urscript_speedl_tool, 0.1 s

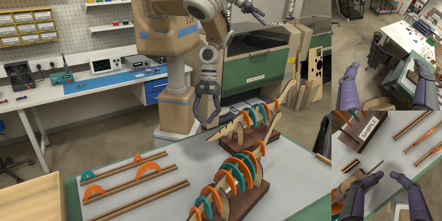R 123 440 705, -10 94 -33, -96 -1 27, 13, tips 0 -15 146, 0 14 146. L 530 181 1308, 61 52 -60, -42 -43 -80, 126, tips 0 75 146, 0 -74 147. Base. Camera 619, -3 49 87, 100 6 0

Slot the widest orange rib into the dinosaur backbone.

speedl(in_tool([0.095, 0.093, 0.067, -0.27, -0.04, 0.63]), a=5) # right
rq_move(229) # right
set_thumb([0.000, 0.000, 0.000]) # right
set_index([0.000, 0.000, 0.000]) # right
speedl(in_tool([0.000, 0.000, 0.000, 0.00, 0.00, 0.00]), a=5) # left
rq_move(0) # left
set_thumb([0.000, 0.000, 0.000]) # left
set_index([0.000, 0.000, 0.000]) # left
set_base([0.000, 0.000, 0.00])
